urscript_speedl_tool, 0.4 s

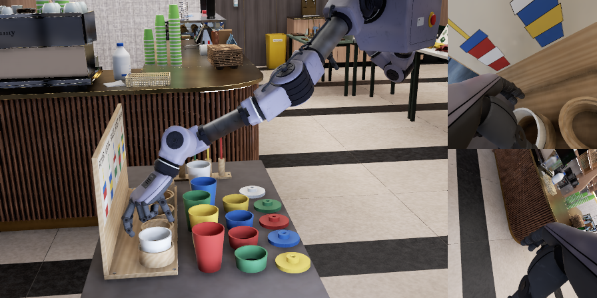R 410 335 2169, 28 95 14, -70 10 71, 96, tips 15 -12 123, 26 105 124, 5 106 125, -16 106 122, -40 102 103. L -198 569 1197, 11 99 1, 89 -10 46, 93, tips 15 7 125, 25 -100 126, 5 -100 125, -11 -40 66, -27 -38 59. Base. Camera 670, -1 30 95, 100 2 0

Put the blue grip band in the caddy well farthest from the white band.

speedl(in_tool([0.000, 0.000, 0.000, 0.00, 0.00, 0.00]), a=5) # right
rq_move(0) # right
set_thumb([0.000, 0.000, 0.000]) # right
set_index([0.000, 0.000, 0.000]) # right
set_middle([0.000, 0.000, 0.000]) # right
set_ring([0.000, 0.000, 0.000]) # right
set_little([0.000, 0.000, 0.000]) # right
speedl(in_tool([0.170, 0.129, -0.059, 0.13, 0.08, -0.41]), a=5) # left
rq_move(9) # left
set_thumb([0.000, 0.000, 0.000]) # left
set_index([0.000, 0.000, 0.000]) # left
set_middle([0.000, 0.000, 0.000]) # left
set_ring([0.000, 0.000, 0.000]) # left
set_little([0.000, 0.000, 0.000]) # left
set_base([0.000, 0.000, 0.000])
